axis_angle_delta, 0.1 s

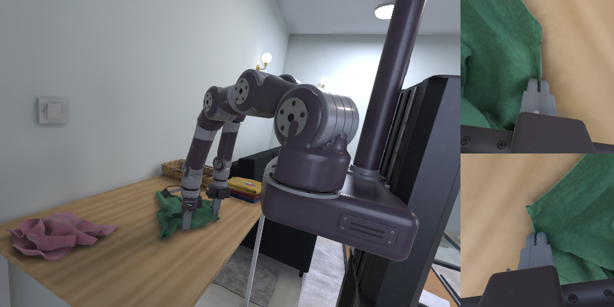R 409 -245 15, 1 0 -100, 70 71 0, 1. L 443 -71 17, 1 -1 -100, -60 80 -2, 2. Base. Camera 39 582 463, 37 -91 -19, -90 -40 14

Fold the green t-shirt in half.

right position: 0.0 -0.1 1.7; rotation: 0.02 0.02 -1.00 3.5; gripper: 0.3
left position: 0.0 0.1 2.0; rotation: -0.10 -0.04 0.99 3.8; gripper: 0.3
base: 0.0 0.0 0.0
